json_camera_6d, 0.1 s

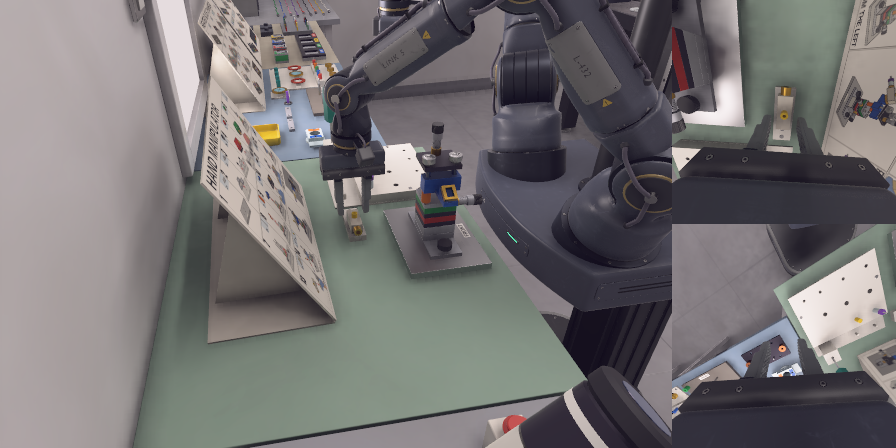R 130 -353 1129, 4 83 56, -27 55 -79, 38. L 32 -33 927, 4 83 56, -99 12 -10, 36. Base. Camera 1323, -4 -83 -56
{"right": {"position": [0.130, -0.353, 1.129], "rotation": [0.961, 0.122, -0.246, -0.272, 0.549, -0.790], "gripper": 0.038}, "left": {"position": [0.032, -0.033, 0.927], "rotation": [0.148, 0.547, -0.824, -0.988, 0.116, -0.101], "gripper": 0.036}, "base": [0.000, 0.000, 0.000]}

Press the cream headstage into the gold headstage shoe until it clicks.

{"right": {"position": [0.130, -0.353, 1.129], "rotation": [0.961, 0.122, -0.246, -0.272, 0.549, -0.790], "gripper": 0.038}, "left": {"position": [0.033, -0.018, 0.938], "rotation": [0.149, 0.548, -0.823, -0.988, 0.116, -0.101], "gripper": 0.036}, "base": [0.000, 0.000, 0.000]}
